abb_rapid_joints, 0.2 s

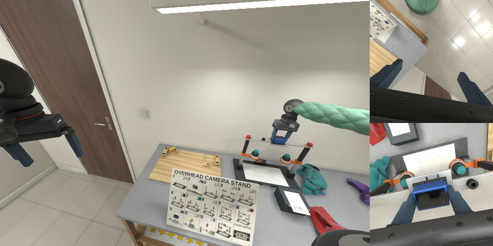R joints 51 97 -57 103 93 -83 37, 560 -761 332, 0 0 -100, 49 87 0, 59. L joints 107 65 -82 136 -68 100 -106, 499 252 538, 0 0 -100, 0 100 0, 110. Torso joints 862. Base. Camera 146 -30 797, 83 -25 -50, -29 -96 0
T_ROB_R: MoveAbsJ [51.1,97.0,-56.9,102.9,93.1,-83.4,36.5], vmax, fine, tool0;
T_ROB_R: g_MoveTo 59.2;
T_ROB_L: MoveAbsJ [107.0,64.5,-82.1,136.0,-68.2,100.4,-106.0], vmax, fine, tool0;
T_ROB_L: g_MoveTo 110.0;
Set_torso [862.4];
Set_base [0.0,0.0,0.0];

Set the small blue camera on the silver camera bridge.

T_ROB_R: MoveAbsJ [50.9,96.9,-57.1,102.8,93.0,-83.1,36.5], vmax, fine, tool0;
T_ROB_R: g_MoveTo 49.2;
